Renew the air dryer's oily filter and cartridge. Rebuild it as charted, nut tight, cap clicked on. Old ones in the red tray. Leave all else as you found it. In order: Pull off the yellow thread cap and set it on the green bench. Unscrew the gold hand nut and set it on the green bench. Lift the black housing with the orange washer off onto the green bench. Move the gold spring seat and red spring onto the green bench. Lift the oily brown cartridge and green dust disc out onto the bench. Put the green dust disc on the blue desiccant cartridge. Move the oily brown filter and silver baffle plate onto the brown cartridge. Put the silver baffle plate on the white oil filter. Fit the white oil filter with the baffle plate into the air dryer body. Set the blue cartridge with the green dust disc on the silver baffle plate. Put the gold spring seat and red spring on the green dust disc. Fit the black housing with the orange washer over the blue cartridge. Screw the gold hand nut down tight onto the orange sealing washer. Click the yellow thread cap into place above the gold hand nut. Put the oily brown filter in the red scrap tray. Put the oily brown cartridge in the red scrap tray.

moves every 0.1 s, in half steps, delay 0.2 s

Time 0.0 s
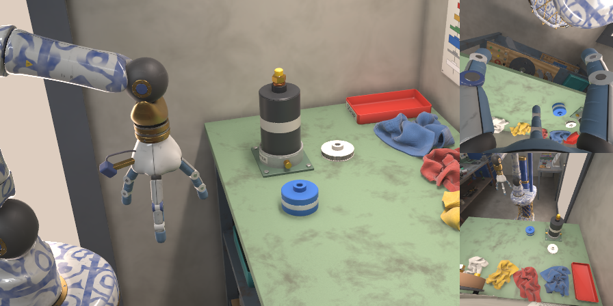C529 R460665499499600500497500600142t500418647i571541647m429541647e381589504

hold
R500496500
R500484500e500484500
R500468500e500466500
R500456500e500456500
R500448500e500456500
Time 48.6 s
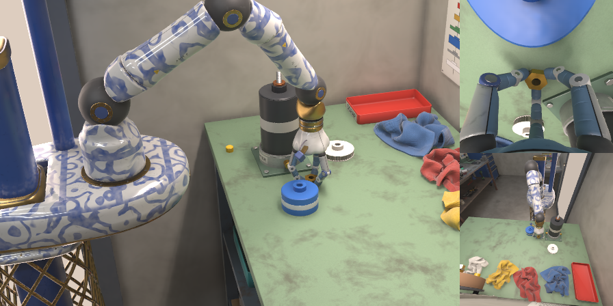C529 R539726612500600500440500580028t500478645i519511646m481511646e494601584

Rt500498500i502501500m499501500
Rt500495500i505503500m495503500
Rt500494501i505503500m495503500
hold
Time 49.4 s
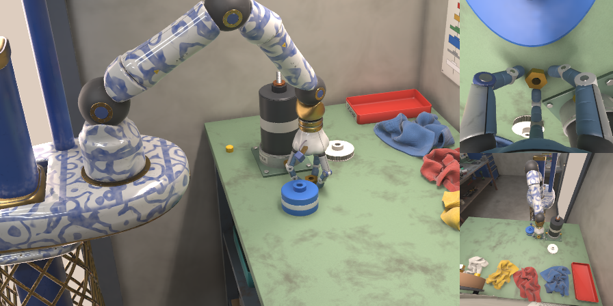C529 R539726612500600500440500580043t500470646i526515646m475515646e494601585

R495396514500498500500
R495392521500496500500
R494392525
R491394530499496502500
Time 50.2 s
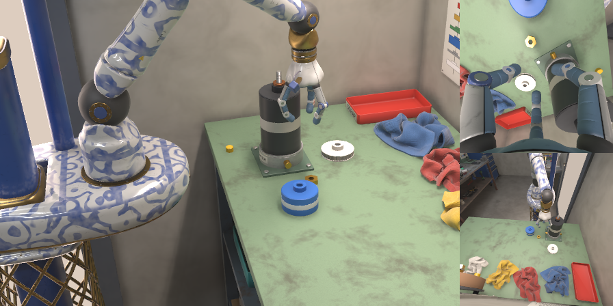C529 R536681621501600500437501577055t500464646i531518646m469518647e476581583

R471414558499496502500
R461430568499494502500
R455448573502492501500
R457482563502490501500
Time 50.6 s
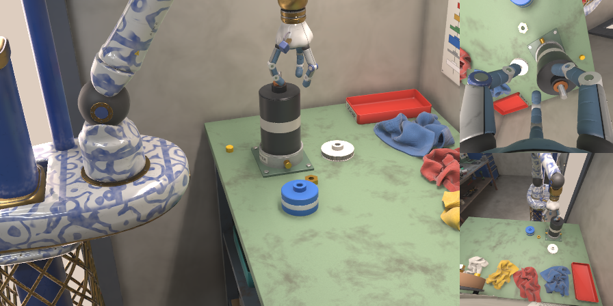C529 R531661633501600500434501575055t500464646i531518646m469518647e468576586

R467516545500490500500
R483548524500490500500
R496564509
R500566500502496501500
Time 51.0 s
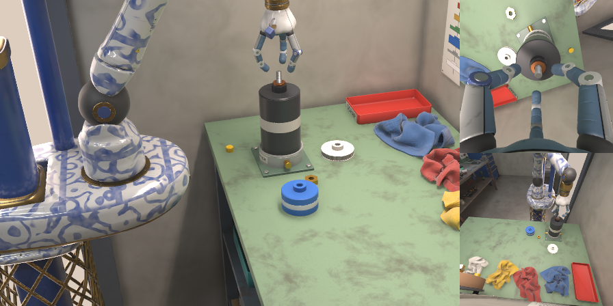C529 R523660645501600500429501570055t500464646i531518646m469518647e465575591

R501554498t500502500i498499500m502499500
R501532498500500500500t500508500i493496500m507496500
R500512500t500511500i490495500m510494500
Rt500511500i490495500m510494500
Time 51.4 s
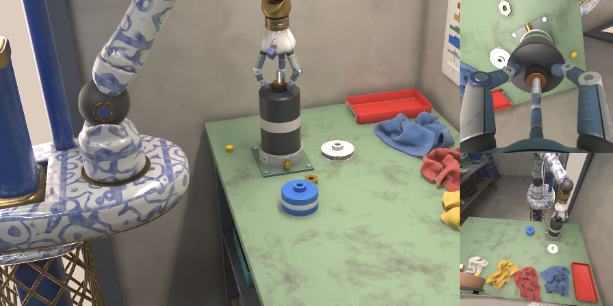C529 R522672645500600500427500568055t500464646i531518646m469518647e469577592

Rt500511500i490494500m510494500
Rt500505498i494496497m506496497
Rt500516492i479488488m521488488
R500498500t500527484i467481476m533481475
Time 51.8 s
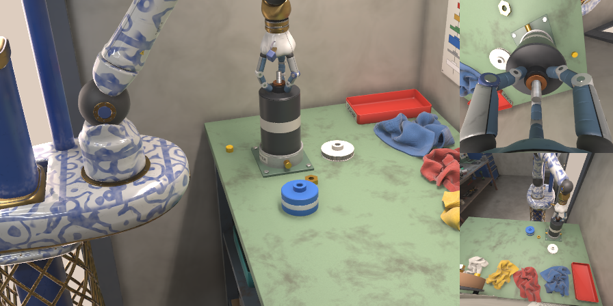C529 R523673645500600500427500569035t500475648i522513647m478513648e470578592

R501476498t500529483i465480474m534480474
R500448500
R498418499
R498398499
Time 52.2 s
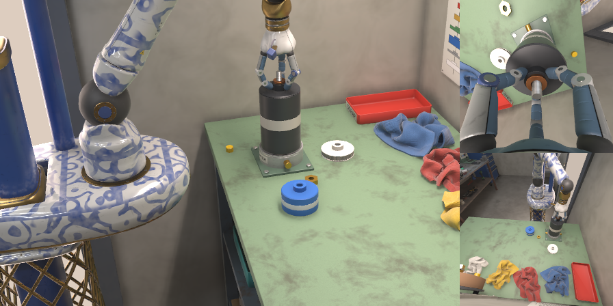C529 R523672645500600500427500569032t500476646i521513646m480512646e469577592

R498392499i467479475
R498396499
R497398500
R500398500
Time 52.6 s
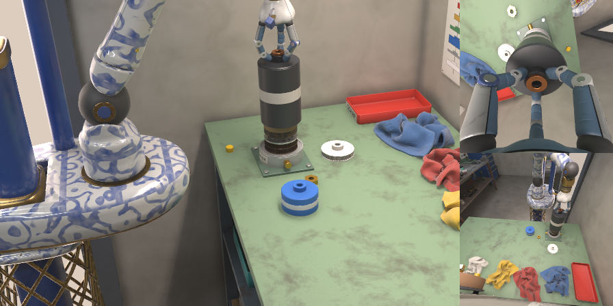C529 R523650645500600500427500569032t500476645i521513646m479512646e464574590

R500404500
R501412498
R507420493
R516428484
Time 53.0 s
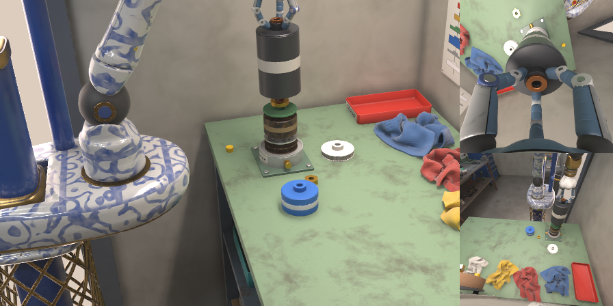C529 R523629645500600500427500569032t500476645i521513646m480512646e462573591

R534436470
R550446457
R561474450
R564502445
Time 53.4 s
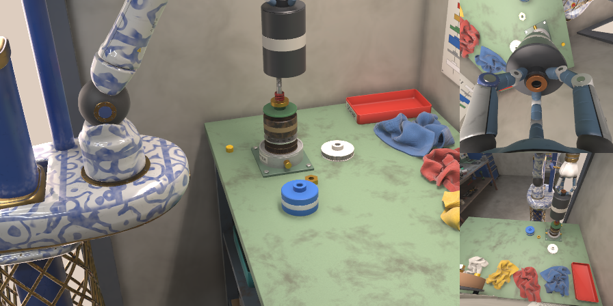C529 R528614641500600500427500569032t500476645i521513646m479512646e465575593

R564530442
R564554442
R560570444
R552576449
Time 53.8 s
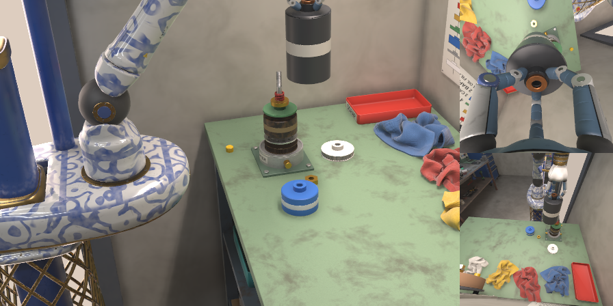C529 R542618629500600500427499569032t500476645i521513646m479512646e474581592

R547580452
R545582454
R544584455
R539586456
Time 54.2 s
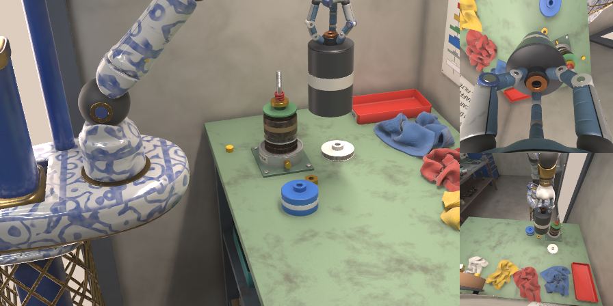C529 R552633619499600500427499569032t500476645i521513646m479512646e479584586

R535588458
R535588458
R535588458t500527485i467478474m534481474
R532588459
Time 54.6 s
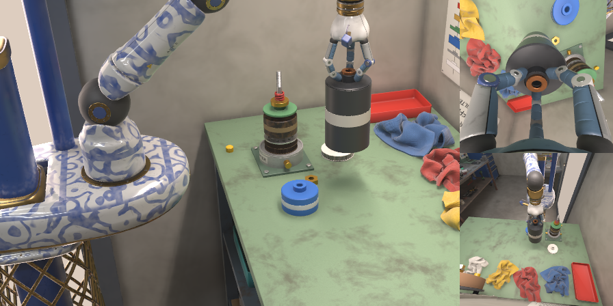C529 R562656609499600500427499569032t500476645i521513646m479512646e485589581

R527580465
R519570474
R508554486
R501542496t500521490i473483483m527484483
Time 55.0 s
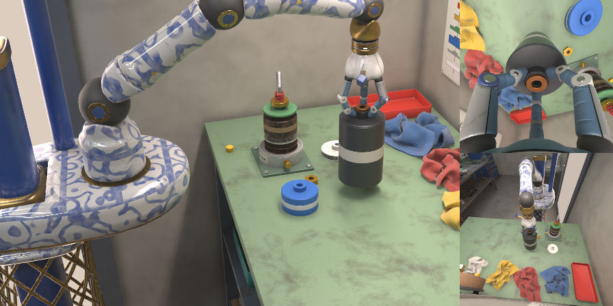C529 R569675601499600500427499569032t500476645i521513646m480512646e492597577

R500524500t500507497i490494496m510494496
R500506500t500499500i500500501m499500500
R497498500t500499500i501501500m499501500
Rt500499500i501501500m499501500
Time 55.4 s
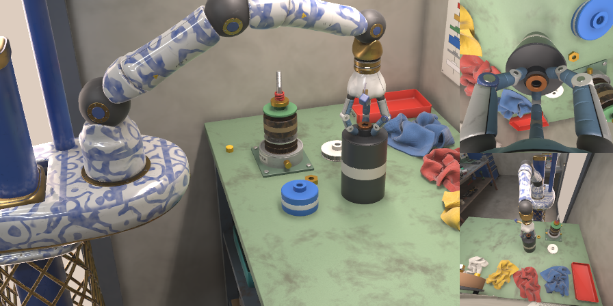C529 R570684599500600500427500569034t500475646i522513646m479512646e494601576

Rt500499499i502501499m499501499
Rt500496500i505503500m495504500
Rt500491500i507504500m492505500
Rt500491500
Rt500495500i504502500
